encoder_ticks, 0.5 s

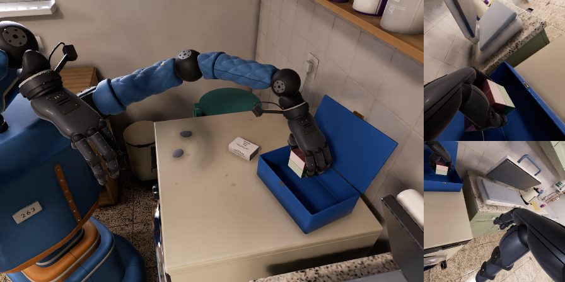R joints 153 8 -82 94 -78 99 -92, 430 46 1143, 0 0 -100, 100 0 0, 96, tips 17 -13 122, 29 106 124, 6 107 125, -18 107 121. L joints -46 134 59 56 120 -56 -32, 730 432 968, 10 16 -98, -85 52 0, 50, tips 17 -13 123, 27 -80 124, 6 -80 124, -16 -80 121. Torso joints 188. Camera 841 -169 1516, -43 64 -64, 83 56 0
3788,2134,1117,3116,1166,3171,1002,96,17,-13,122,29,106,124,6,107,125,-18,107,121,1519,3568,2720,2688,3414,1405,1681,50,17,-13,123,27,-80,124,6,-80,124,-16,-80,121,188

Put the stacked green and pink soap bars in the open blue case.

3788,2134,1117,3116,1166,3171,1002,96,17,-13,122,29,106,124,6,107,125,-18,107,121,1502,3555,2713,2717,3405,1439,1690,36,17,-29,122,26,-71,123,6,-75,123,-15,-76,121,188
